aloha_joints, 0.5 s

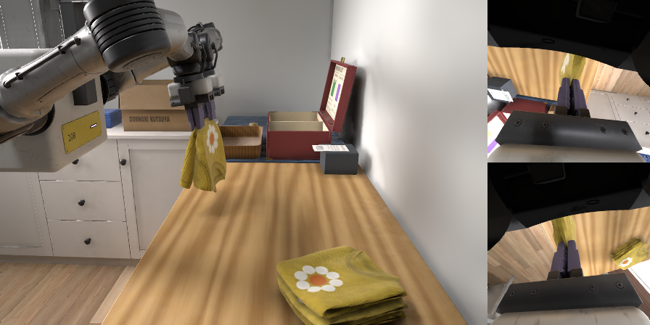R joints 115 25 -97 121 103 -83 12, 396 -38 237, 14 -1 -99, 98 -12 14, 3. L joints 113 30 -96 122 102 -84 -7, 410 67 237, 14 -1 -99, -98 13 -14, 3. Torso joints 342. Base. Camera 563 -940 427, -6 95 -31, 100 6 -1
[1.969, 0.520, -1.675, 2.121, 1.773, -1.461, -0.117, 0.04, 2.004, 0.429, -1.696, 2.113, 1.799, -1.448, 0.206, 0.04, 0.342, 0.000, 0.000, 0.000]

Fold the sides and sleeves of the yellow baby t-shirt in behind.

[1.969, 0.517, -1.675, 2.122, 1.774, -1.460, -0.114, 0.00, 2.005, 0.433, -1.696, 2.117, 1.800, -1.449, 0.207, 0.00, 0.342, 0.001, 0.039, -0.013]
